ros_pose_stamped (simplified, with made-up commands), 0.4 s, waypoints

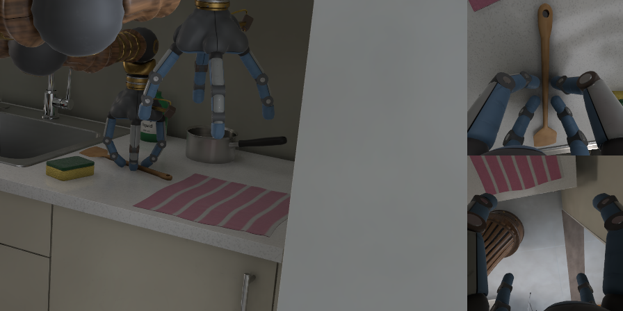R 668 -269 258, 6 5 -100, -17 -98 -6, 195, tips 0 -110 179, 109 0 179, 0 109 179, -109 0 179. L 676 242 18, 1 0 -100, -26 -97 0, 34, tips 0 27 179, 27 0 179, 0 -27 179, -28 0 179. Camera 209 -1531 535, 37 89 -26, 93 -35 10
right_pose: {position: {x: 0.6683, y: -0.2688, z: 0.2576}, orientation: {x: -0.996, y: 0.085, z: -0.029, w: 0.026}}
right_gripper: {position: 0.1954}
right_thumb: {thumb_x: 0.0000, thumb_y: -0.1096, thumb_z: 0.1789}
right_index: {index_x: 0.1094, index_y: 0.0000, index_z: 0.1790}
right_middle: {middle_x: 0.0000, middle_y: 0.1094, middle_z: 0.1790}
right_ring: {ring_x: -0.1094, ring_y: 0.0000, ring_z: 0.1790}
left_pose: {position: {x: 0.6761, y: 0.2418, z: 0.0181}, orientation: {x: -0.991, y: 0.131, z: -0.003, w: 0.001}}
left_gripper: {position: 0.0338}
left_thumb: {thumb_x: 0.0000, thumb_y: 0.0268, thumb_z: 0.1788}
left_index: {index_x: 0.0267, index_y: 0.0003, index_z: 0.1790}
left_middle: {middle_x: -0.0004, middle_y: -0.0266, middle_z: 0.1789}
left_ring: {ring_x: -0.0278, ring_y: 0.0003, ring_z: 0.1787}

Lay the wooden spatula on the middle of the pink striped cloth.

right_pose: {position: {x: 0.6684, y: -0.2684, z: 0.2578}, orientation: {x: -0.996, y: 0.085, z: -0.030, w: 0.026}}
left_pose: {position: {x: 0.6752, y: 0.2419, z: 0.0115}, orientation: {x: -0.991, y: 0.131, z: -0.001, w: 0.000}}
left_gripper: {position: 0.0196}
left_thumb: {thumb_x: 0.0000, thumb_y: 0.0191, thumb_z: 0.1788}
left_index: {index_x: 0.0187, index_y: 0.0001, index_z: 0.1789}
left_middle: {middle_x: -0.0004, middle_y: -0.0188, middle_z: 0.1788}
left_ring: {ring_x: -0.0199, ring_y: 0.0002, ring_z: 0.1787}
